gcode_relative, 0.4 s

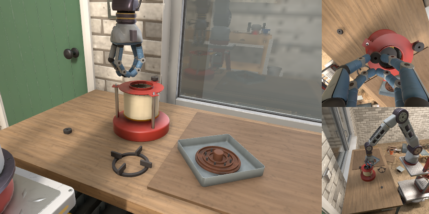R 747 33 216, 1 0 -100, 83 -56 1, 21, tips 19 -18 147, 18 19 147, -18 7 143, -18 -6 143. Camera 119 -330 402, 86 33 -39, 38 -93 4

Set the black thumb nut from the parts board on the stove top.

G91 G1 X-7.6 Y18.3 Z1.4 A-0.3 B0.3 C3.2 S6.6
